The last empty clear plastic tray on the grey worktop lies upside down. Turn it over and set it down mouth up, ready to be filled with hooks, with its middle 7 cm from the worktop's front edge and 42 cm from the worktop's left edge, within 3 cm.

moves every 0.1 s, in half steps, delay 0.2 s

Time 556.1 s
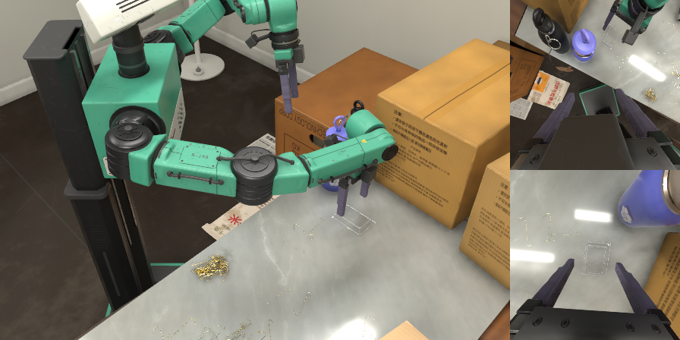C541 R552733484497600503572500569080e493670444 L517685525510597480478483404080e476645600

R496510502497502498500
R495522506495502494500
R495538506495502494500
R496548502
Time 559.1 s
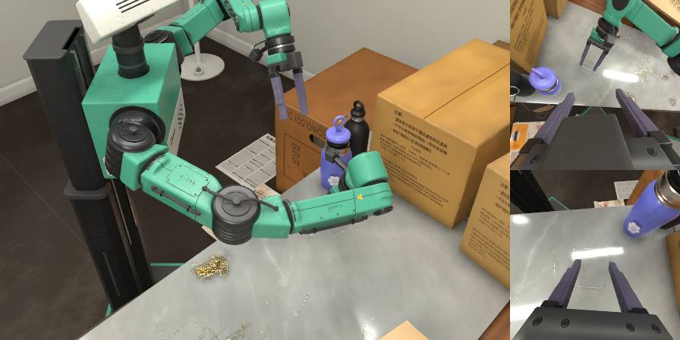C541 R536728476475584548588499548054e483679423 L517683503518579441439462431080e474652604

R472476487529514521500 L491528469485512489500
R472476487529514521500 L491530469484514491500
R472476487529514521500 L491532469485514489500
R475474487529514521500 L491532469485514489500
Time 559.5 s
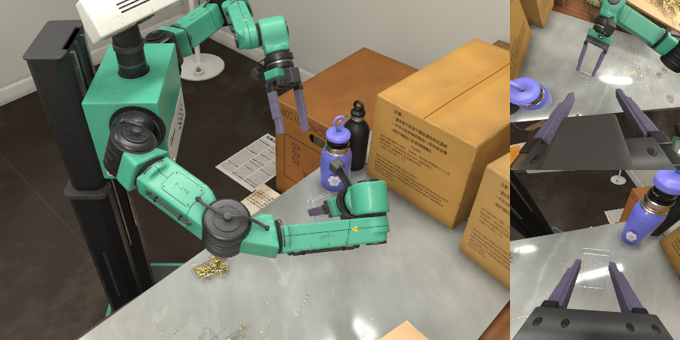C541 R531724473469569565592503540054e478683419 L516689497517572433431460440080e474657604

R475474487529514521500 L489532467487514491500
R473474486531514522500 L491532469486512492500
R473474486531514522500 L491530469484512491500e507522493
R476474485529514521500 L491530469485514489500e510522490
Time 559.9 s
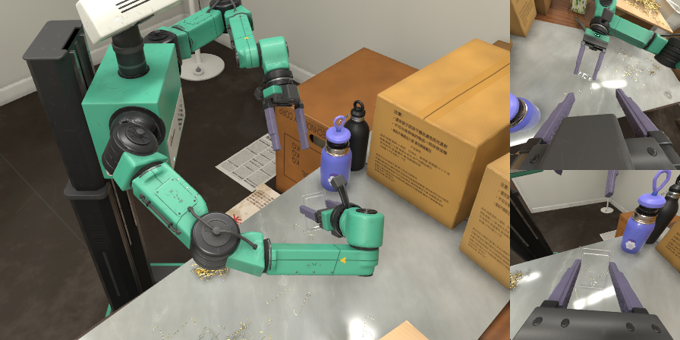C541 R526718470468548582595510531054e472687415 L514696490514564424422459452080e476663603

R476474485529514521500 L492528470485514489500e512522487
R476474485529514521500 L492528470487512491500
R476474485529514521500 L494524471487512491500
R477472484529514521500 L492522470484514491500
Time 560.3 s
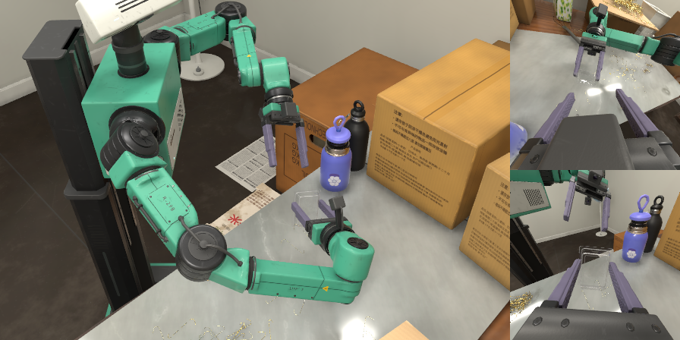C541 R521713466472524593595519524054e465691411 L513703483510554417415460464080e478667601

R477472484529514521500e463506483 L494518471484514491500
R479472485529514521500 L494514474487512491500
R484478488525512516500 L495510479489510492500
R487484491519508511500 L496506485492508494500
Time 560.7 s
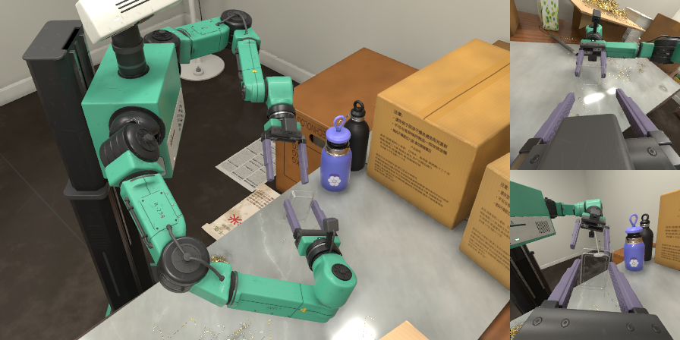C541 R517707463481500598594530518054e456692407 L512707476504545411410463477080e481672598

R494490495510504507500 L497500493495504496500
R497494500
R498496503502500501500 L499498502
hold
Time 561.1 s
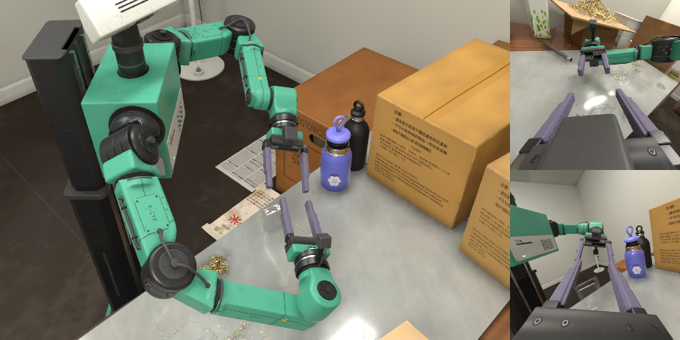C541 R515705461487488598592535517051e453693406 L512709473501540408408466484080e482673596

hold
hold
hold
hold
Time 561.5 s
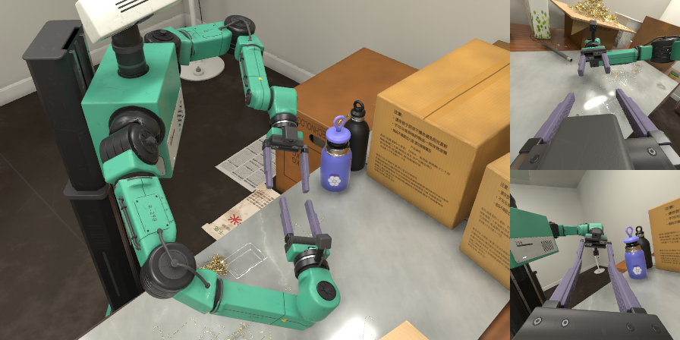C541 R515705461487487598592535517051e453693406 L512709473501540408408466483080e482673596

R501492498500500500529 L491504496502508497500
R503486492 L483510490506516492500
R507482487 L476516482509524487500
R509482484 L472520477512530487500
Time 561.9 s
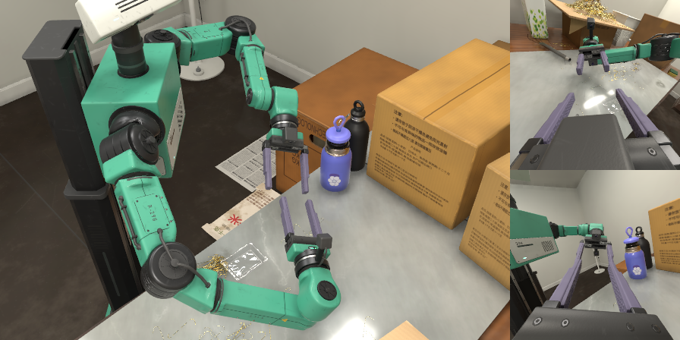C541 R516703460487487598592535517080e453693406 L510710472496543410405470490080e483674595

R511480485 L469522475513532485500
R508480489 L467524474513532482500
R505482489 L467524474513532482500
R504484491 L469524475513532485500
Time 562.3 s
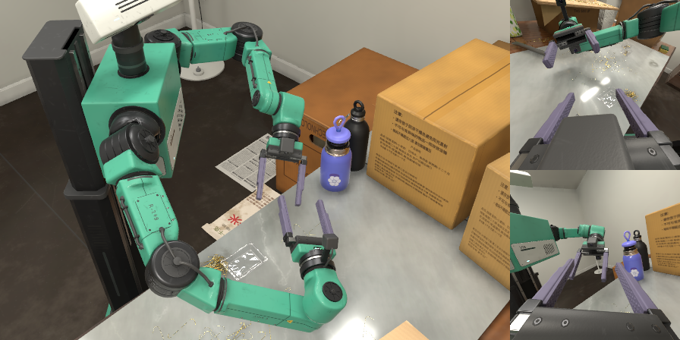C541 R518700457487487598592535517080e455692406 L505715467483551416402480508080e488675587

R504486491 L470524476513532485500
R506486492 L470524476513532485500
R505488494 L470524476513532482500
R504488495 L470522476513532482500e519488437
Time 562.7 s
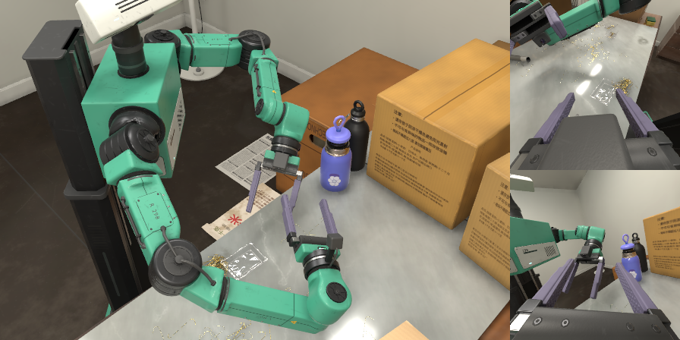C541 R520696454487487598592535517080e457691406 L498721460469563429406490533080e493676575

R502488497 L472522477515532483500
R501490496 L472522477513532485500
R501492496 L474520478512532484500
R501492498 L475518480512532484500
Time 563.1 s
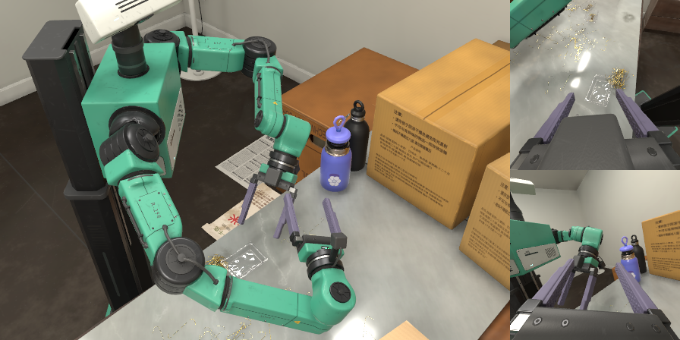C541 R521695452487487598592535517080e458690407 L492726455461573444416496554080e496674562

R501492498 L477518481513532482500
R500492497 L479516485513530482500
R498494499 L484512488511524485500
R499496502 L487508491507518490500
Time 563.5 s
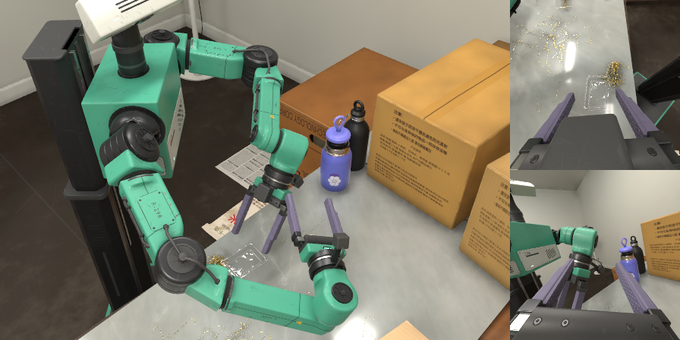C541 R521694451486487598592535517080e458690407 L488730451459582459429500570080e496672548

L492502497504510495500
hold
hold
hold
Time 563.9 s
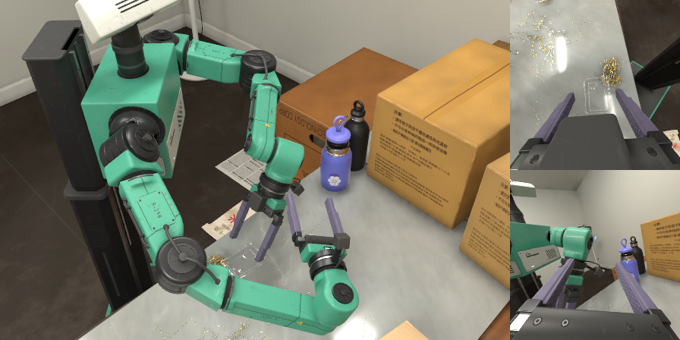C541 R522693451487487598592535517080e459690407 L486731449459585466435500576080e495672543

hold
R497498500
L497508500500502500500
L496522502
L496536505500502500500e496514495
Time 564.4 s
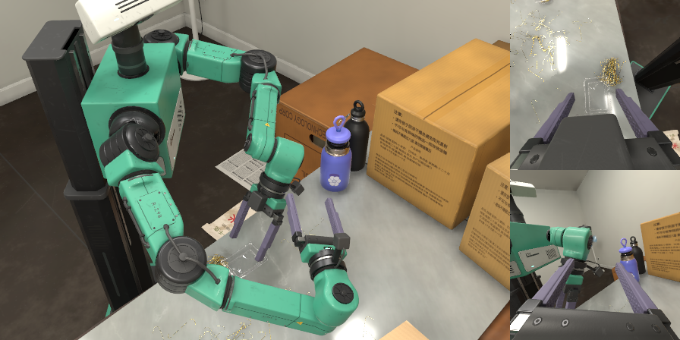C541 R522693451487487598592535517080e459690407 L486732449459585466436500577080e495672543

L499548504e496514492
L498546503e495518489
L497534500
L499520502500500497500
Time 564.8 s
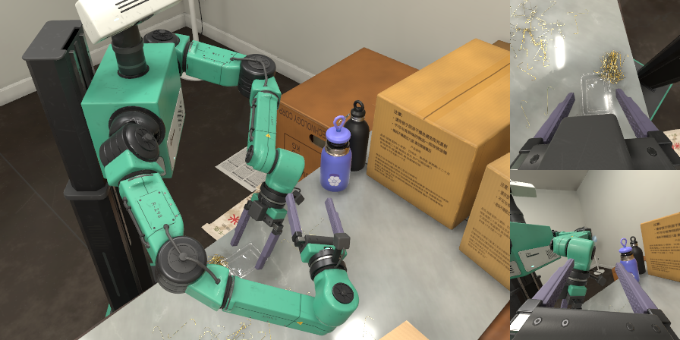C541 R522693451487487598592535517080e459690407 L486741450459585467436499577080e494675541

L499508502
L498502503
hold
hold
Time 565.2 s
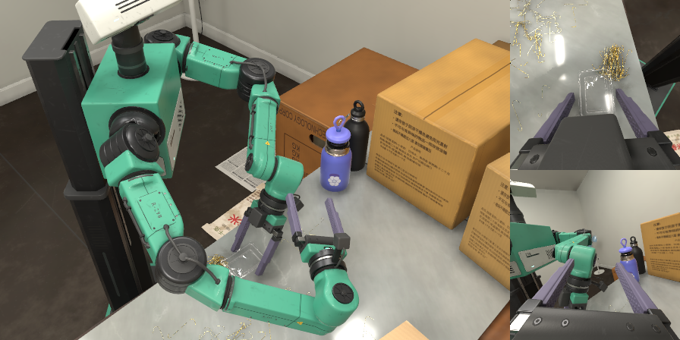C541 R522693451487487598592535517080e459690407 L486744450459585466436500577080e494677541

L499498502500500500483
hold
hold
hold
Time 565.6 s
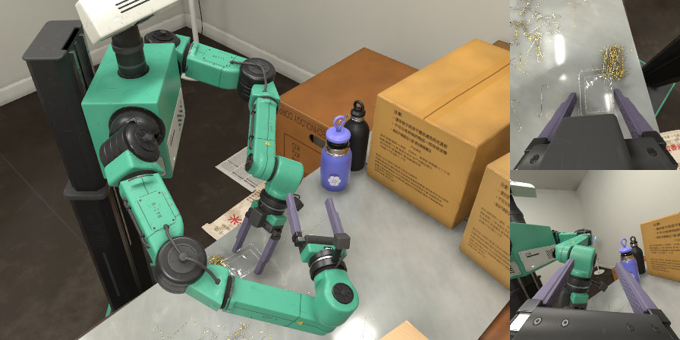C541 R522693451487487598592535517080e459690407 L486744450459585467436500577065e494677541

hold
hold
hold
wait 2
L498498503
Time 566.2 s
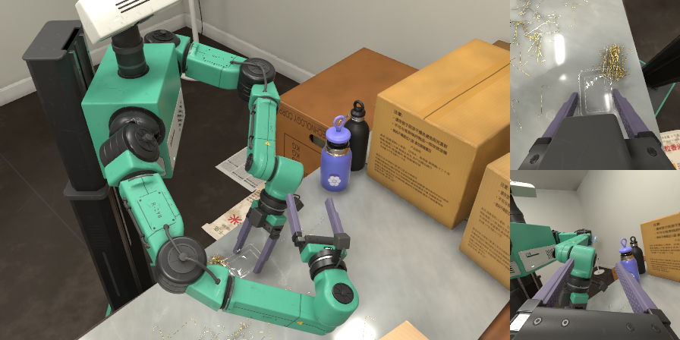C541 R522693451487487598592535517080e459690407 L486744450459585467436500577065e494677541

hold
hold
L499498502
L499494502
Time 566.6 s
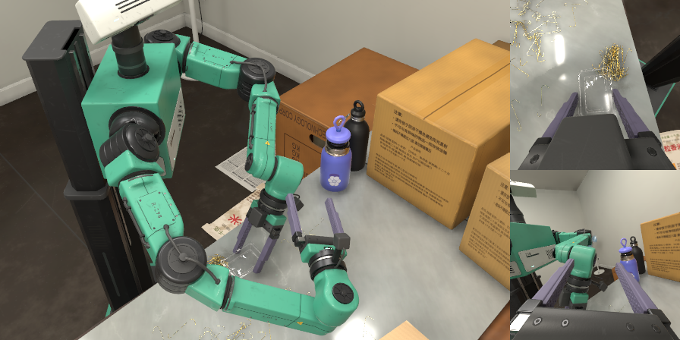C541 R522693451487487598592535517080e459690407 L486744450459585467436500577065e494677541

L501478506
L504462515499500502500
L515456541499498502500
L526462566500494500500
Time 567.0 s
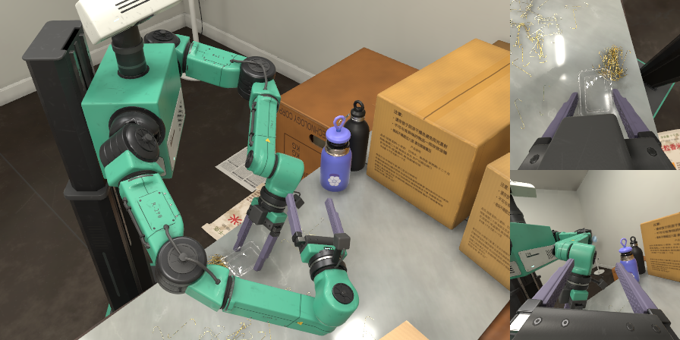C541 R522693451487487598592535517080e459690407 L487739452459585466436500577065e495675543

L530490578500494500500
L528520577500494500500e501502567
L520536554e498508540
L510536527
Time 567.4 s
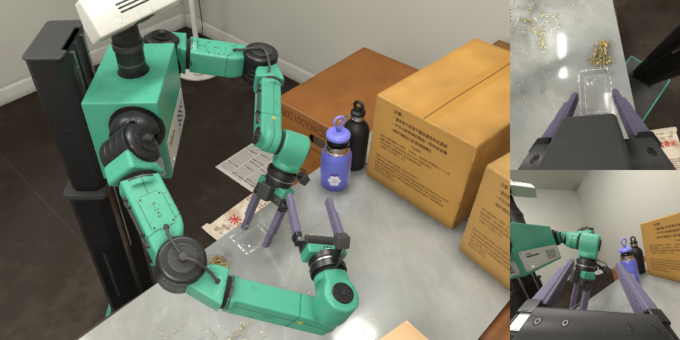C541 R522693451487487598592535517080e459690407 L493738466461585464433501574065e497673558

R497498500 L502528511
L499516504
hold
hold
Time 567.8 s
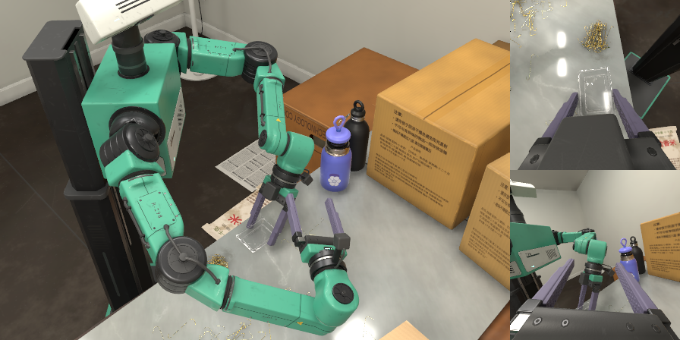C541 R522693451487487598592535517080e459690407 L495744469461585464433500574065e496676560

hold
hold
L499498502500500500515
hold
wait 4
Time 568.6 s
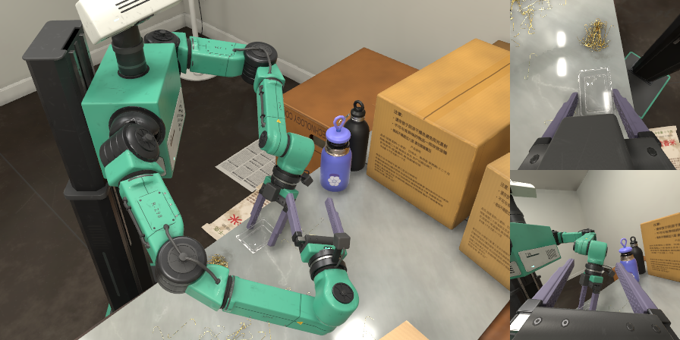C541 R522693451487487598592535517080e459690407 L495744469461585464433500574073e496676560

hold
hold
L498492503
L498478503500498500500
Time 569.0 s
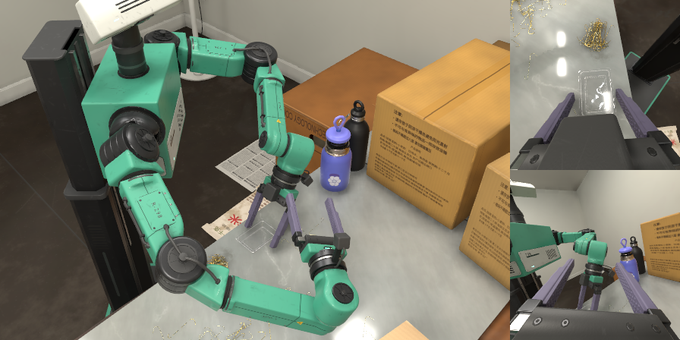C541 R522693451487487598592535517080e459690407 L495744469461585464433500574080e496676560

L503454507
L507430510
L511416515
L514412518e502460514
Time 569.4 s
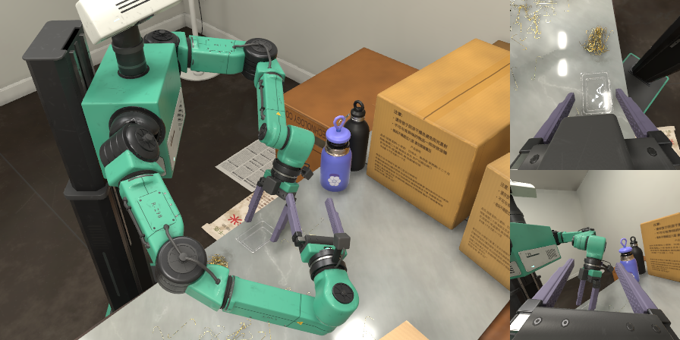C541 R522693451487487598592535517080e459690407 L496735470461585464432500573080e496672563

L514420518e502460511
L512434514
L507456510
L502478504
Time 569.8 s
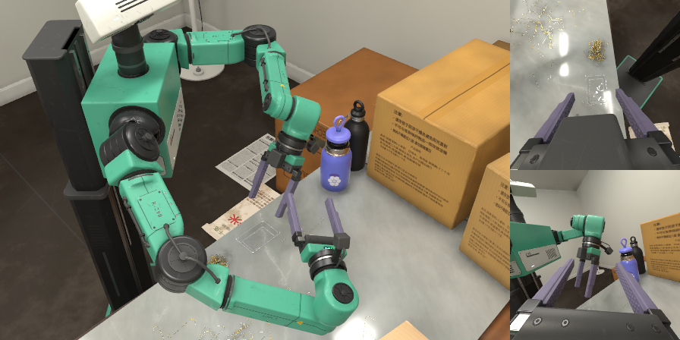C541 R522693451487487598592535517080e459690407 L499719474461585464432500573080e497664566

hold
hold
hold
hold
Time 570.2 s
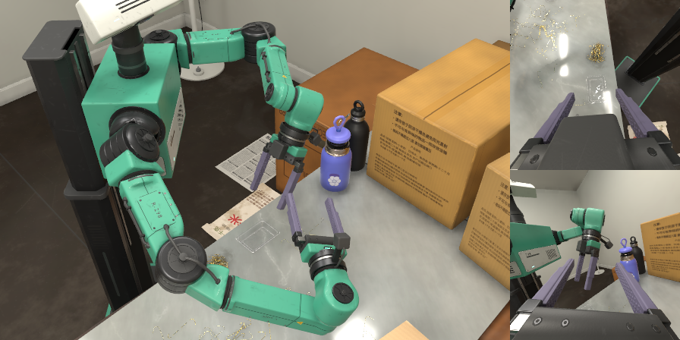C541 R522693451487487598592535517080e459690407 L499716474461585464432500573080e497663566

hold
hold
hold
hold
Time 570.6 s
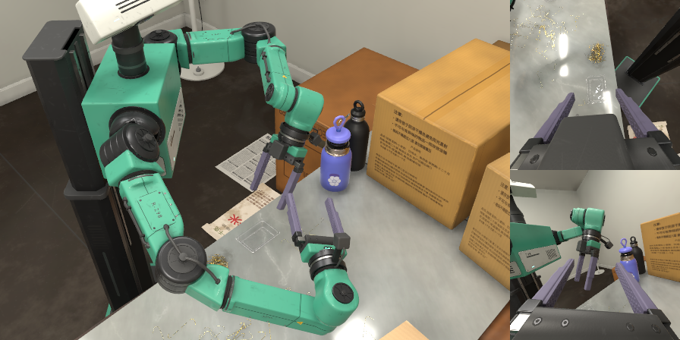C541 R522693451487487598592535517080e459690407 L499716474461585464432500573080e497663566

hold
hold
hold
hold
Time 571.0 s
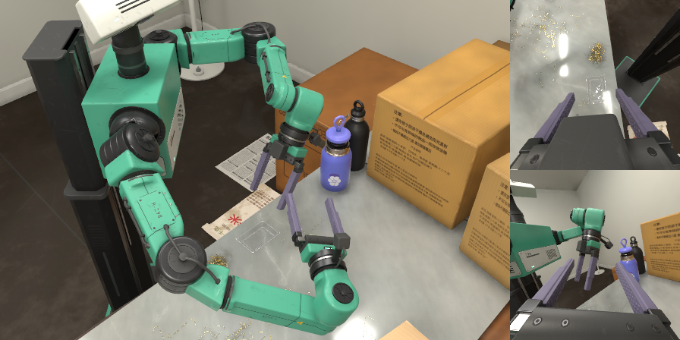C541 R522693451487487598592535517080e459690407 L499716474461585464432500573080e497663566

done
